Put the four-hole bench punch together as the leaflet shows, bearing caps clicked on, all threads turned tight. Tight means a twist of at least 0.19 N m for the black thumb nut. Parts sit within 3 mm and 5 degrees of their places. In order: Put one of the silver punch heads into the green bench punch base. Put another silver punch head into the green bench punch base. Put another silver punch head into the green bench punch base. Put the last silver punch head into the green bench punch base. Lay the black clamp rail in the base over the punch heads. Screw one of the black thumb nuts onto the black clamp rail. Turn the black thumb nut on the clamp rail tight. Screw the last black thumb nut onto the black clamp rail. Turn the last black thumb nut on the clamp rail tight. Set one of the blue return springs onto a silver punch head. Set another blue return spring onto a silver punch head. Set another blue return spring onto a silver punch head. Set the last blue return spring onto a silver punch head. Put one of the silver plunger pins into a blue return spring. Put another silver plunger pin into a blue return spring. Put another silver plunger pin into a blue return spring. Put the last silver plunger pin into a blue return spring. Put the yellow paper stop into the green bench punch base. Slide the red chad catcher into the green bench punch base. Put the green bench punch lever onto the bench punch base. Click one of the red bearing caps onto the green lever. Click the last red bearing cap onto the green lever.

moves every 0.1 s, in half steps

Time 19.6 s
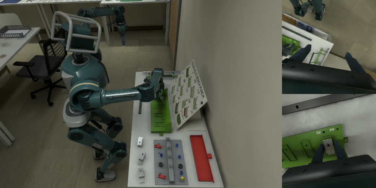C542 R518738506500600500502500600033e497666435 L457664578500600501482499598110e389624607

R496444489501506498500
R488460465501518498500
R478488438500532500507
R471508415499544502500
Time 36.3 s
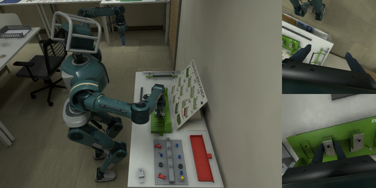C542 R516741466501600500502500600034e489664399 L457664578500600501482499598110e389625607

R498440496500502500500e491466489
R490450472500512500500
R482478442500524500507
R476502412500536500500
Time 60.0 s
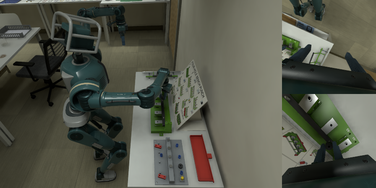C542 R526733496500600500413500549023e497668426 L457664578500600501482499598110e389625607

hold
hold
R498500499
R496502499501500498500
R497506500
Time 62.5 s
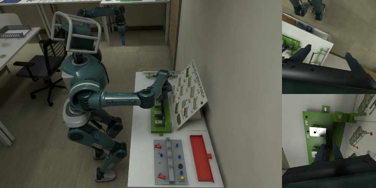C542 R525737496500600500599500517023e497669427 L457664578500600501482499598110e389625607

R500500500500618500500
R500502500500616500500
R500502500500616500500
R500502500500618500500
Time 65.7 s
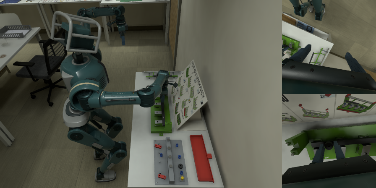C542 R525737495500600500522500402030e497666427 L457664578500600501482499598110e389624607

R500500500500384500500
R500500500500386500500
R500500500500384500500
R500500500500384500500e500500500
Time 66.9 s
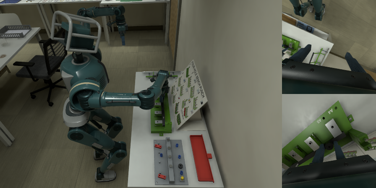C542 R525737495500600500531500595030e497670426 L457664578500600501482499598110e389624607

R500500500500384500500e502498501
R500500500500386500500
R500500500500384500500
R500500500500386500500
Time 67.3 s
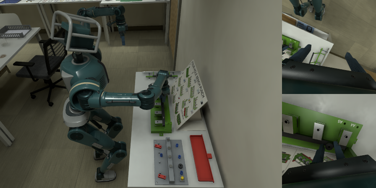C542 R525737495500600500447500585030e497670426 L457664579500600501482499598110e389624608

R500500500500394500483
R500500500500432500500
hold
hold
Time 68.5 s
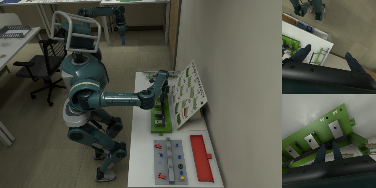C542 R525737496501600500538499593022e497669426 L457664579500600501482499598110e389624608

R501500498500618500500e500492503 Le500502500
R501500498499618502500
R500500497499616502500
R500500497500616500500
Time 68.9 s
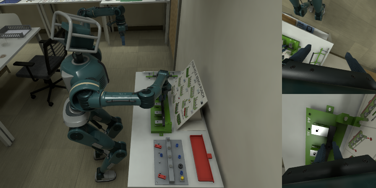C542 R525737496500600500595500530022e497668427 L457664579500600501482499598110e389624608

R500500497500618500500
R498500499500618500500
R498500499500618500500e500490503
R498500499500616500500
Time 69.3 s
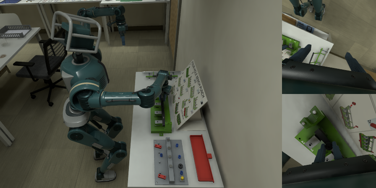C542 R525737496500600501583500445022e497667427 L457664579500600501482499598110e389624607

R498500499499616502500
R497500497499618502500
R497500497500618500500
R497500497500616500500
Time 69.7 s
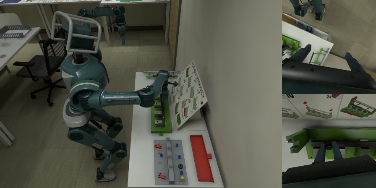C542 R526737496501600501511500401022e497667427 L458664579500600501482499598110e389625607

R498500499499616502500
R497500500499618502500e499488504
R497500500500618500500
R497500500500618500500
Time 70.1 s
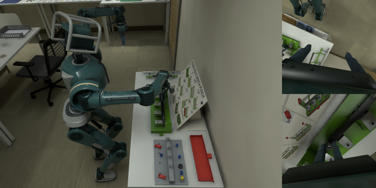C542 R525737495501600500429501429022e497665427 L457664579500600501482499598110e389625607

R497500500500616500500
R497500500500616500500
R497500500500610500500
R497500500500568500500
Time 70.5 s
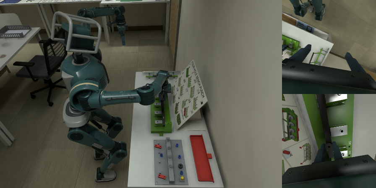C542 R525737495501600500400501502022e497664428 L457664578500600501482499598110e389625607

R499500502500524500500
hold
hold
R499500502500500500510
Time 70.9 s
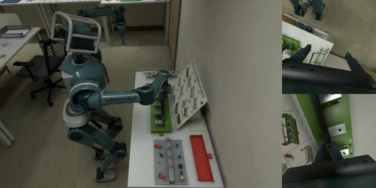C542 R525737495500600500400500507023e497664428 L457664578500600501482499598110e389625607

R499500502500500500508
R500500500
hold
R501500498500492500500
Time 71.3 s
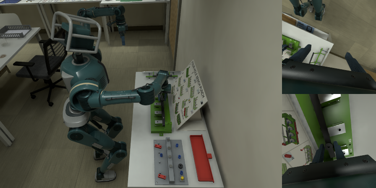C542 R525737495500600500400500506030e497664428 L457664578500600501482499598110e389625607

R500500500500450500500
R499500502500406500500
R500500500500388500500
R500500500500384500500
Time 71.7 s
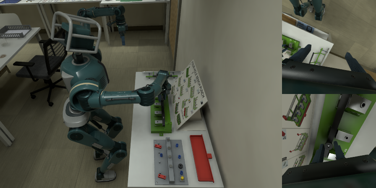C542 R525737496500600500419500442030e497665427 L457664578500600501482499598110e389625607

R500500500500382500500
R500500500500384500500e500500500
R500500500500384500500
R502500501500384500500
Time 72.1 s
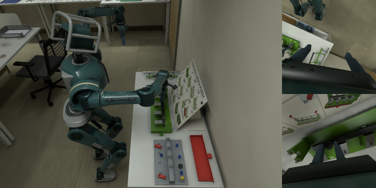C542 R525737496500600500494500400030e497666427 L457664578500600501482499598110e389624607

R500502500500382500500
R500500500500384500500
R500500500500384500500
R500500500502382501500
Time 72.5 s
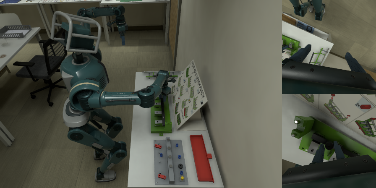C542 R525737496500600500573500431030e497667427 L457664578500600501482499598110e389624607

R500500500502382501500
R500500500500382500500
R500500500500384500500
R499500502500382500500
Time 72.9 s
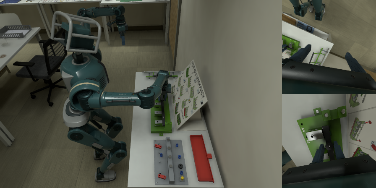C542 R525737496500600500599500513030e497669427 L457664579500600501482499598110e389624607

R500500500500382500500e500496503
R500500500500382500500
R500498500502382501500
R500500500502384501500
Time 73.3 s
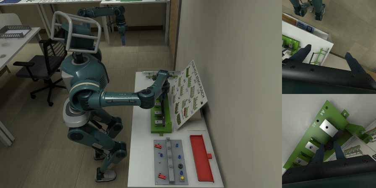C542 R525737496500600500553500585030e497669427 L457664579500600501482499598110e389624607

R500500500500384500500
R500500500500382500500
R500500500500384500500
R501500498500384500500
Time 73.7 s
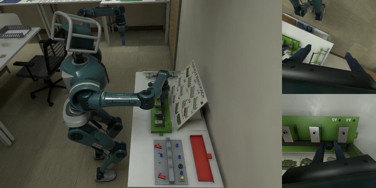C542 R525737496500600500468500595030e497670426 L457664578500600501482499598110e389624607

R500500500500384500500
R500500500500390500482
R500500500500432500500
R500500500500476500500
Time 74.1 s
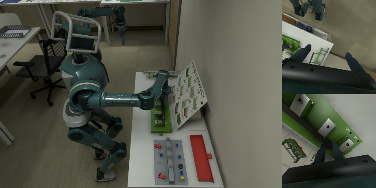C542 R525737495500600500418500558023e497671426 L457664578500600501482499598110e389624607

hold
R499500502500508500500
R499502502500548500500e500494500
R499502502500592500500
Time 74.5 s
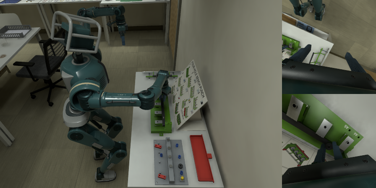C542 R525737495500600500435500576023e497670426 L457664578500600501482499598110e389624607

R499502502500614500500
R499502502500618500500
R499502502500616500500
R499502502500616500500
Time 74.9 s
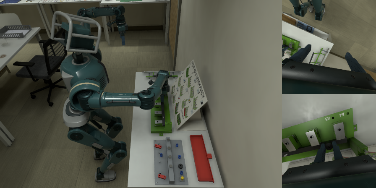C542 R525737496500600500517500599023e497670427 L457664578500600501482499598110e389624607

R499502502500618500500e500492500 Le501500498
R499502502500618500500
R500502500500616500500
R500502500500616500500
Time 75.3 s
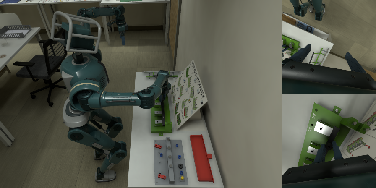C542 R525737496500600500587500550023e497669427 L457664578500600501482499598110e389624607

R498502499500618500500
R498502499500618500500
R497502500500618500500
R497502500500618500500e500492503
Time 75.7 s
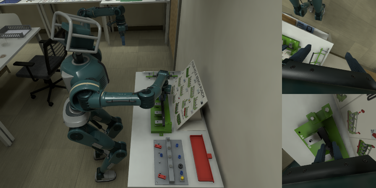C542 R525737496500600500593500464023e497668427 L457664578500600501482499598110e389624607

R497502500500618500500
R497502500500616500500
R497502500499616502500
R497502500499616502500
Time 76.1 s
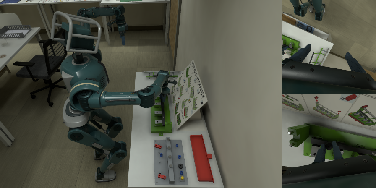C542 R525737496500600500531500405023e497667427 L457664578500600501482499598110e389625607

R497502500500616500500
R497500500500616500500e500492503
R497500500502618501500
R497500500502616501500
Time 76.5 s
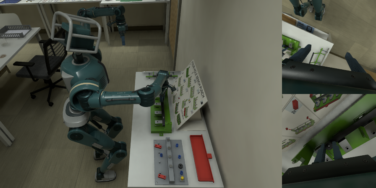C542 R525737496501600500447501415022e497666427 L457664579500600501482499598110e389625607

R499500502502616501500
R499500502502618501500e500488506
R499500502500618500500
R497500500500610500500
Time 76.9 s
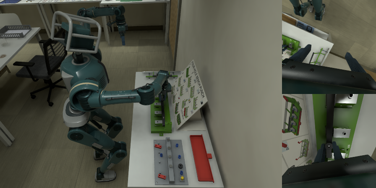C542 R525737496501600500401501487022e497664428 L457664578500600501482499598110e389624607

R497500500502568501500
hold
R499500502500504500500
hold
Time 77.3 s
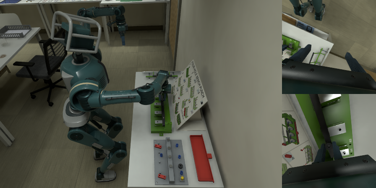C542 R525737496501600500400501507022e497663428 L457664578500600501482499598110e389624607

hold
R497500500502498501510
R497500500502498501508
hold
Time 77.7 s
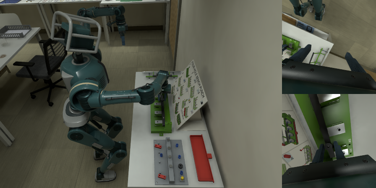C542 R525737496500600501400500507030e497663428 L457664578500600501482499598110e389624607

hold
R503500500500492500500
R501500498500452500500
R500500500501408498500
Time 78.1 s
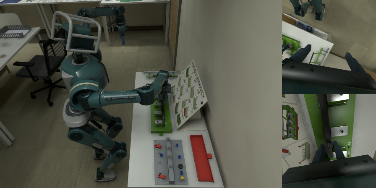C542 R525737496500600501402500482030e497664428 L457664579500600501482499598110e389624607

R500500500501386498500
R500500500500384500500
R500500500500382500500
R500500500500382500500
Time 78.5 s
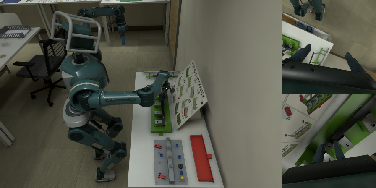C542 R525737496500600501452501412030e497666427 L457664579500600501482499598110e389624607

R500500500501384498500
R500500500501384498500
R500500500500382497500
R500500500498384499500
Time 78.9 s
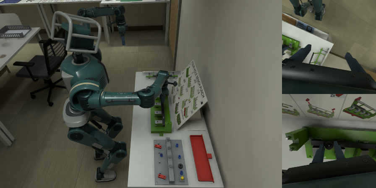C542 R525737496500600501537501407030e497667427 L457664578500600501482499598110e389624607

R500500500500384500500
R500500500500384500500e500500500
R500502500501382498500
R500500500501382498500
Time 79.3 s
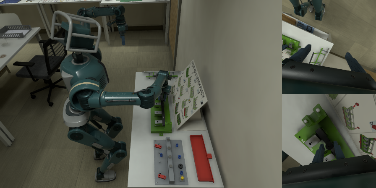C542 R525737496500600501595500469030e497668426 L457664579500600501482499598110e389624608

R500500500500382500500
R500500500500382500500
R500500500500382500500
R500500500500384500500
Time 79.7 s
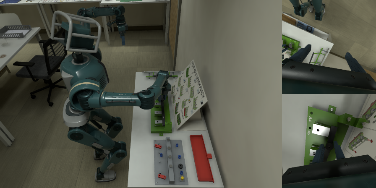C542 R525737496500600501584499554030e497669426 L457664578500600501482499598110e389624608

R500500500500382500500
R500500500500382500500
R500500500501384498500
R500500500501384498500
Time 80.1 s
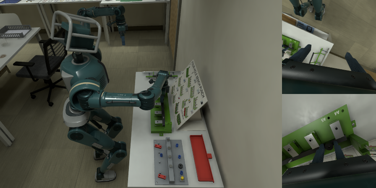C542 R525737496500600501511499599030e497670426 L457664579500600501482499598110e389624608

R500500500500382500500e502496501
R500500500500382500500
R502500501500382500500
R500500500498392499483
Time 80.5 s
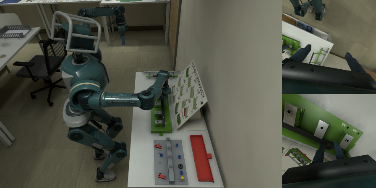C542 R525737496500600501430499572030e497670426 L457664578500600501482499598110e389624607

R500500500501434498500
R500500500500476500500
R499500502500496500500
R499500502500508500500
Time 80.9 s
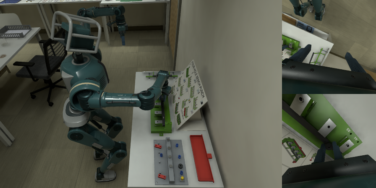C542 R525737495500600501418500557023e497670426 L457664578500600501482499598110e389624607

R499500502500550500500
R499500502500594500500
R499500502502614501500
R499500502502616501500e502494501
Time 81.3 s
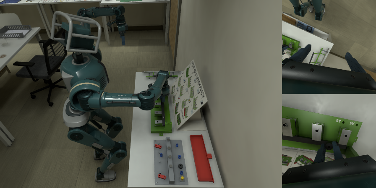C542 R525737495501600501473499596023e497670426 L457664578500600501482499598110e389624607

R499500502502616501500
R499500502502616501500
R500500500502616501500
R500500500502618501500
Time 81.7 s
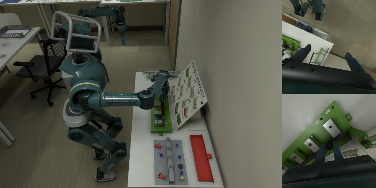C542 R525737496500600501557499582023e497669426 L457664579500600501482499598110e389624607

R498500499502618501500
R498500499500618500500e500492503
R498500499499616502500
R498500499499616502500
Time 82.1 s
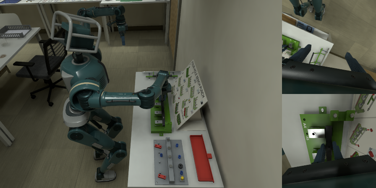C542 R525737496500600501600499508023e497669426 L457664579500600501482499598110e389624607

R498500499500618503500
R497500500500616503500
R497500500499618502500
R497500500499616502500e499488502
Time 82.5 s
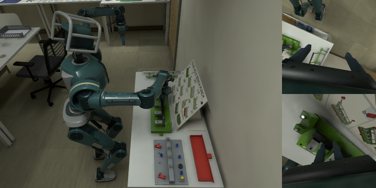C542 R525737496500600501569500428023e497668426 L458664578500600501482499598110e389624607

R497500500499618502500
R497500500500618503500
R497500500502616501500
R497500500500616500500
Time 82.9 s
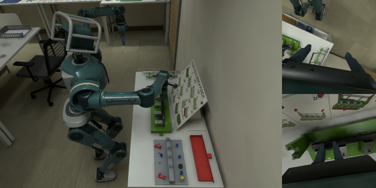C542 R526737496501600501488501401023e497667427 L457664578500600501482499598110e389625607

R497500500500616503500
R497500500500616503500
R497500500499618502500
R496500502499618502500e499486504
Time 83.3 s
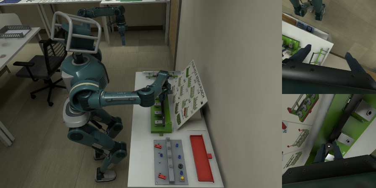C542 R525737495500600501416501446023e497666427 L457664578500600501482499598110e389625607

R496500502499616502500
R497500500500608503500
R497500500502568501500
R497500500500526500500
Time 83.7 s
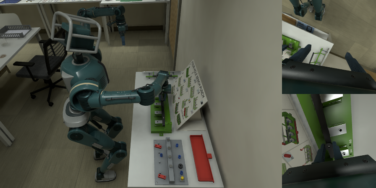C542 R525737495500600501400500506023e497664427 L457664578500600501482499598110e389625607

hold
hold
R500500500500500500500
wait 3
R500500500500500500510
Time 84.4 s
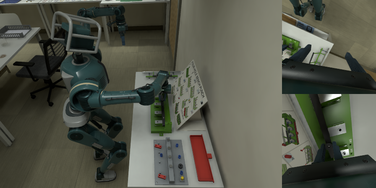C542 R525737495501600501400501507023e497664428 L457664578500600501482499598110e389625607

R500500500500500500507
hold
hold
R500500500500496500500
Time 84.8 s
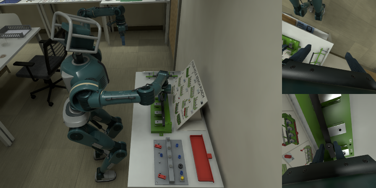C542 R525737495501600501400500507030e497664428 L457664578500600501482499598110e389625607

R499500502500458500500
R497500500499412502500
R497500500499390502500
R500500500500384500500
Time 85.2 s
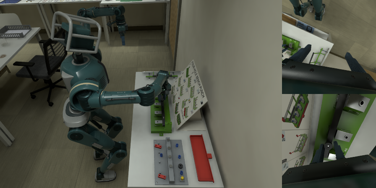C542 R525737496500600500416500445030e497665428 L457664578500600501482499598110e389625607

R502500501501384498500
R500500500501382498500
R500500500500382500500
R500500500500384500500
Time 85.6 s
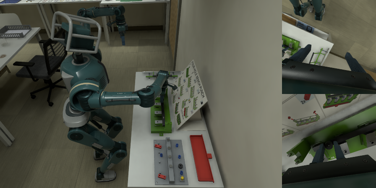C542 R525737496500600500489500401030e497667427 L457664578500600501482499598110e389625607

R500502500500384500500
R500500500500382500500
R500500500500384500500
R500500500500382500500e500500500
